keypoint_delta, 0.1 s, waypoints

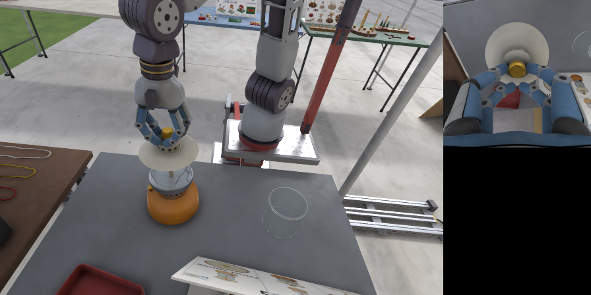R -101 349 425, 0 100 0, 98 0 -17, 30, tips 19 -23 146, 18 23 147, -18 10 143, -18 -10 143. Base. Camera 623, 5 66 75, 100 -8 0

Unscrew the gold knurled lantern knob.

R492500504505500528496500470t500496500i500504500m500514503r500486503 B500501500
